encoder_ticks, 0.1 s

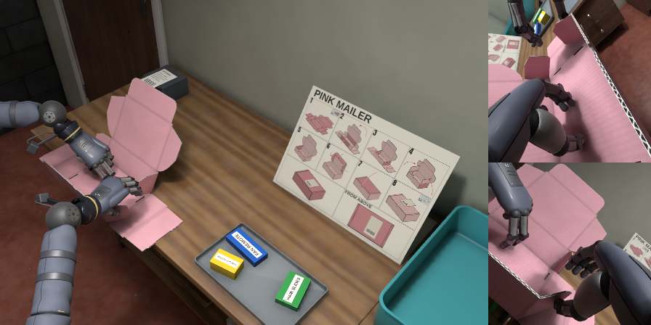R joints 21 32 -38 113 2 -53 41, 584 -130 850, 46 10 -88, 86 20 47, 49, tips 15 14 124, 21 78 125, 4 77 125, -12 78 122, -27 80 109. L joints 63 23 -73 67 89 -51 -57, 629 42 799, 22 0 -98, -9 100 -2, 46, tips 15 -16 125, 24 -78 125, 6 -77 125, -10 -40 66, -22 -39 60. Torso joints 656. Base. Camera 160 -929 1750, 55 49 -67, 66 -75 0
2291,2414,1619,3330,2068,1450,2510,49,15,14,124,21,78,125,4,77,125,-12,78,122,-27,80,109,2768,2313,1214,2812,3056,1465,1401,46,15,-16,125,24,-78,125,6,-77,125,-10,-40,66,-22,-39,60,656,0,0,2048

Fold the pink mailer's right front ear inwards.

2353,2375,1579,3270,2121,1447,2467,46,15,17,124,21,78,125,3,77,125,-12,78,122,-27,80,109,2761,2309,1213,2798,3059,1466,1386,47,15,-15,125,24,-78,126,6,-77,125,-10,-40,66,-21,-39,60,656,0,0,2048
